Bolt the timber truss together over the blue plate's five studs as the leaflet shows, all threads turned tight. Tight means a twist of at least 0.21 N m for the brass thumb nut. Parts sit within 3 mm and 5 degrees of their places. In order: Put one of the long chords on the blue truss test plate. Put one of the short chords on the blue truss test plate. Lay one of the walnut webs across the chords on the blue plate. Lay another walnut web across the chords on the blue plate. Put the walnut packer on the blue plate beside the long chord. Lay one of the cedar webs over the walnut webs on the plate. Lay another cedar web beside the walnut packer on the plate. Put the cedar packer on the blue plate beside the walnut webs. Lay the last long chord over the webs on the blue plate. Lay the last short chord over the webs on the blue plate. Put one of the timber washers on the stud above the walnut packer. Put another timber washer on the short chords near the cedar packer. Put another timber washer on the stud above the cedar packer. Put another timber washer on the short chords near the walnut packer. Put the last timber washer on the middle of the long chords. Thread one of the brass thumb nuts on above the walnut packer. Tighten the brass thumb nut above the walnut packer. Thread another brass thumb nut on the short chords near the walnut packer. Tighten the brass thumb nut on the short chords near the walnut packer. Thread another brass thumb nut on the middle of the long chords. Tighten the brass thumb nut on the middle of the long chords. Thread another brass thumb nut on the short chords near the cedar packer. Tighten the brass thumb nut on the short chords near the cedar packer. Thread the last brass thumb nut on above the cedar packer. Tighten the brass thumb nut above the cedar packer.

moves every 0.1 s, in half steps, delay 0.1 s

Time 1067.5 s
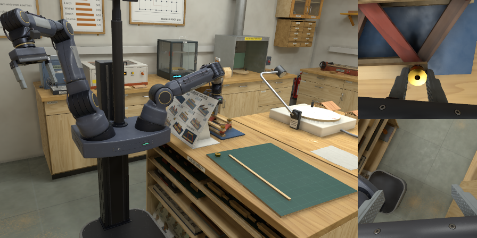C519 R378561498535591480451500413110e366519586 L567653720500600500460500592027e552567649

L498498500502546500494
L498498498502588500500
L498498500502610500500
L498498500502612500500
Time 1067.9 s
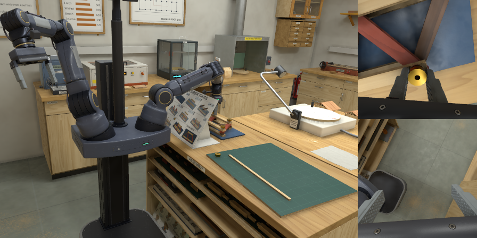C519 R378561498535591480451500413110e366519586 L567653720500600500503500600027e550565650

L498498500502612500500
L498498500502610500500
L498498500502614500500
L498498500502614500500e489488508
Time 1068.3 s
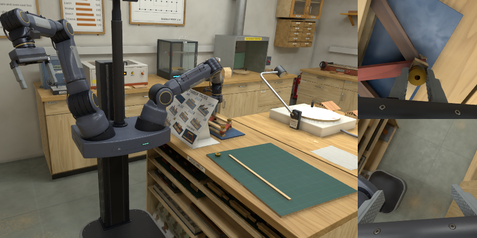C519 R378561498535591480451500413110e366519586 L567653720500600500577500564027e547561652

L498498500502612498500
L498498502502612498500
L498498502502614498500
L500498502502614498500
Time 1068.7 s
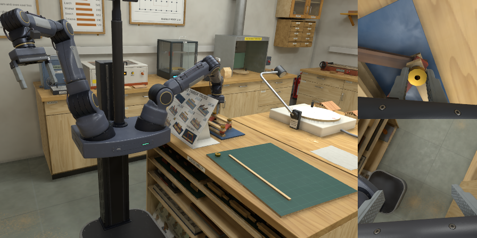C519 R378561498535591480451500413110e366519586 L567653720500600500599500485027e544558655

L500498502502610500500
L500498502502610498500
L500498502502610498500
L500498500502614500500
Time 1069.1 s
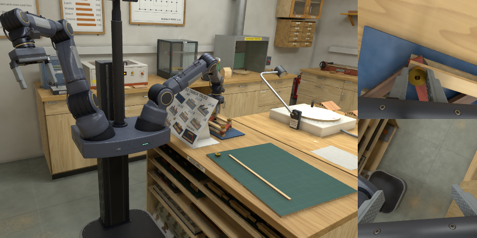C519 R378561498535591480451500413110e366519586 L567653720500600500555500417027e540556658

L500498500502614500500
L500498500500612500500
L500498500500614498500e488494511
L500498500500612498500
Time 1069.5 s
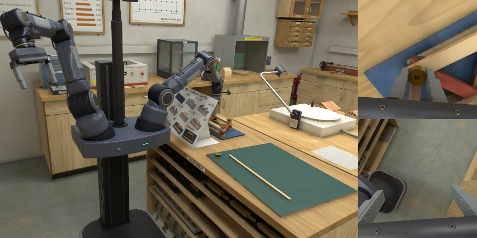C519 R378561498535591480451500413110e366519586 L567653720500600500474500404027e537554661

L500498500502612500500
L500498500502614500500
L500498500502612498500
L500498500502614498500
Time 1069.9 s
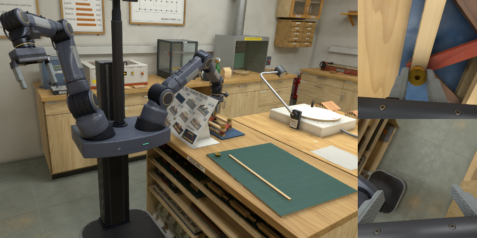C519 R378561498535591480451500413110e366519586 L567653721500600500411500455027e534552663

L500498498502614498500
L500498498500604498500
L500498498500564498500
L500498498500522498500
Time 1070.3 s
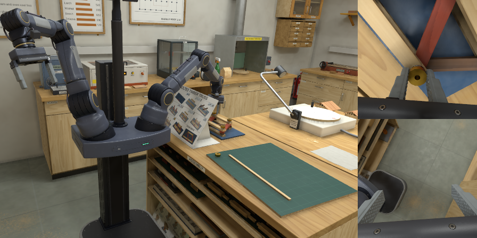C519 R378561498535591480451500413110e366519586 L567653721500600500405500531027e530551666

hold
hold
L500498498500500500511
hold
hold
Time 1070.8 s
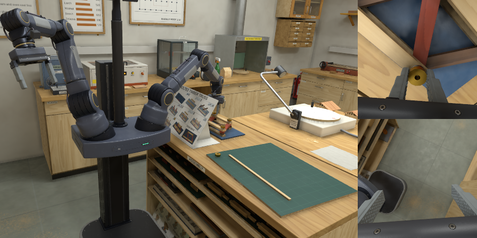C519 R378561498535591480451500413110e366519586 L567653721500600500406500535027e530551666

hold
L498498498500492498500
L498498498500452500500
L498498500500410500500
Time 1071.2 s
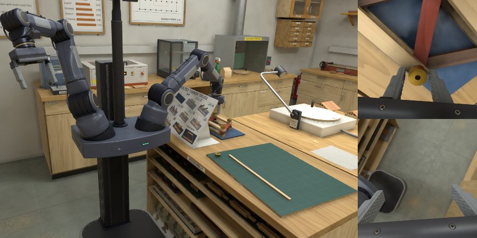C519 R378561498535591480451500413110e366519586 L567653721500600500404500528038e531551666

L500498498500392500500
L500498498500390500500
L500498498500390500500
L498500498500386500500
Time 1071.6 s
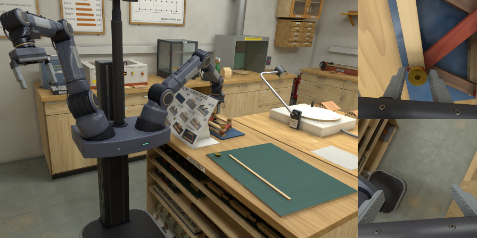C519 R378561498535591480451500413110e366519586 L567653721500600500412500452038e534552663

L498500498498386500500
L498498500498386500500
L500496500500386500500
L500498498500386500500
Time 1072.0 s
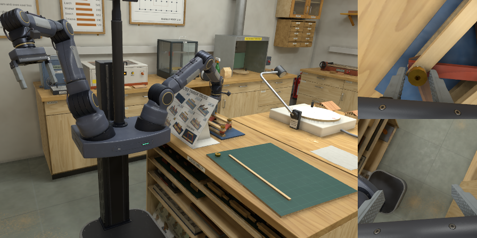C519 R378561498535591480451500413110e366519586 L567653721500600500478500402038e538554660

L498500498500386500500
L498500498500388500500
L500498498498390500500e521516484
L500498498498386500500
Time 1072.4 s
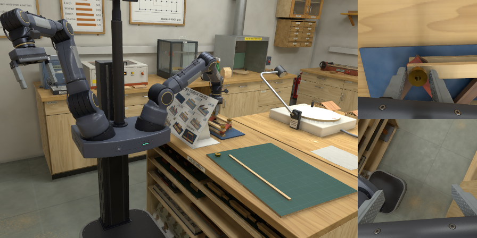C519 R378561498535591480451500413110e366519586 L567653721500600500559500419038e542556657

L500498498500386500500
L498498500500388500500
L498498500500390500500
L498498498500388500500
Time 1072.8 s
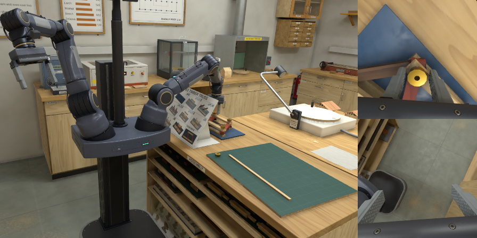C519 R378561498535591480451500413110e366519586 L567653721500600500600500490038e545559654

L500500498500386500500
L500498498500388500500
L500498498500386500500
L498498498500386500500
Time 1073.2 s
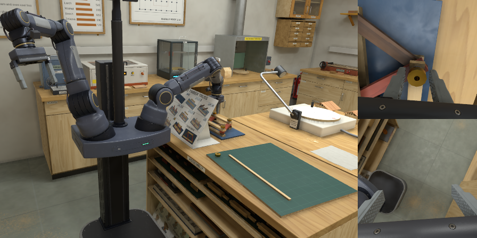C519 R378561498535591480451500413110e366519586 L568653720500600500573500568038e548562651

L498498500500388498500
L498498500500388498500e514520489
L498500500500388500500
L500500498498398500500
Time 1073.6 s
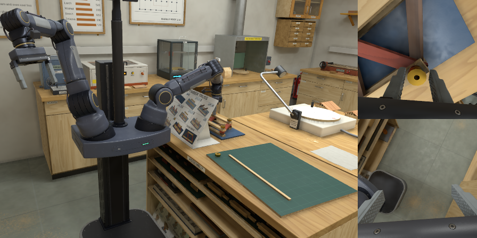C519 R378561498535591480451500413110e366519586 L567653721500600500496500600038e551566649

L500498498500436500500
L498498498500476500500
hold
hold
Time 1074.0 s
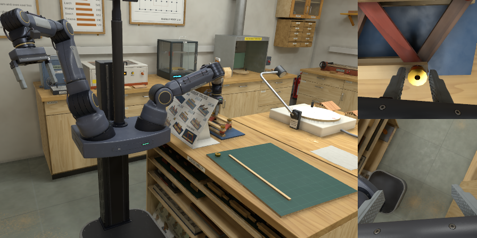C519 R378561498535591480451500413110e366519586 L567653721500600500458500591038e552567649

L500498500500500500485
hold
L498498498
hold
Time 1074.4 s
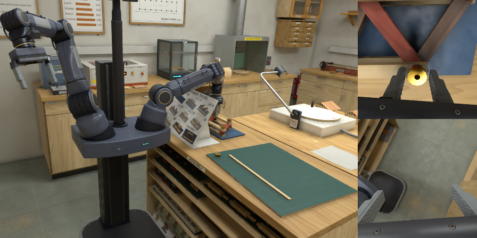C519 R378561498535591480451500413110e366519586 L567653720500600500458500591028e552568649

hold
hold
L498498498500508500494
L498498498502550500500
L498498498502592500500
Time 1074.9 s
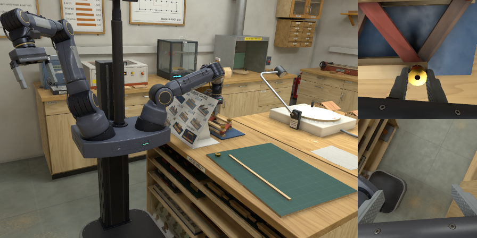C519 R378561498535591480451500413110e366519586 L567653720500600500464500593027e551567649

L498498500502614500500
L498498500502616500500
L498498500502616500500e489486508
L498498500502614500500
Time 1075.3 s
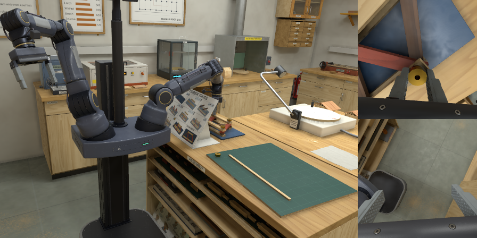C519 R378561498535591480451500413110e366519586 L567653720500600500546500589027e549563651

L498498500502616500500
L498498500502616498500
L498498502502618498500
L498498502502618500500
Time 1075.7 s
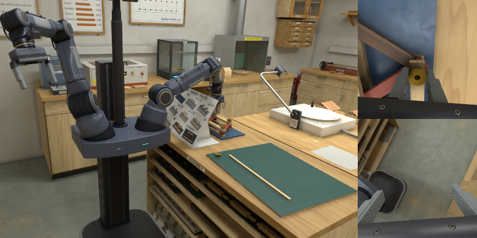C519 R378561498535591480451500413110e366519586 L567653720500600500598500522027e545560654

L498498502502616500500
L500498502502616498500e488490511
L500498502502616498500
L500498502502616498500
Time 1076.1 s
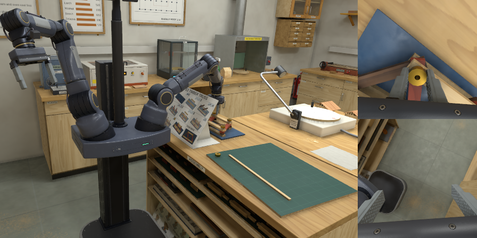C519 R378561498535591480451500413110e366519586 L567653720500600500579500439027e542557656

L500498502502618498500
L500498502500616500500
L500498500500616500500
L502498500502618498500
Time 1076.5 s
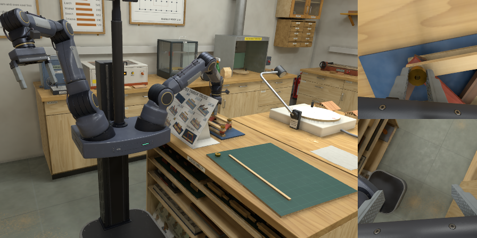C519 R378561498535591480451500413110e366519586 L567653720500600500505500400027e539555659

L500498500502622498500
L500498500500620500500
L500498500502618500490
L500498500502612500500
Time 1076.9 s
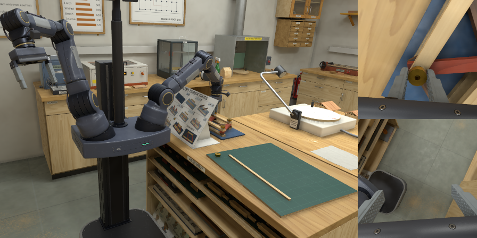C519 R378561498535591480451500413110e366519586 L567653720500600500426500433028e534553663

L500498500500570500504
L500498498500526498490
L500498498500506498490
hold
